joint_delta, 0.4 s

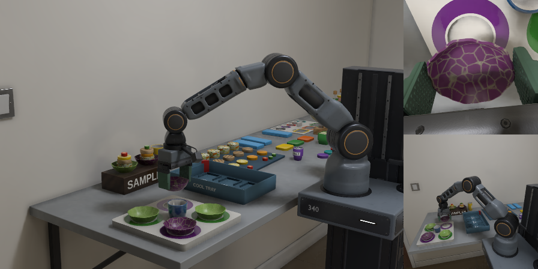R joints 45 41 80 1 59 44, 442 -381 98, 1 0 -100, 100 0 1, 86. Torso joints 511. Base. Camera 1623 631 609, -77 -59 -23, -61 79 1

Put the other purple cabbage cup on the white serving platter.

R500544514500442499499 B500500500
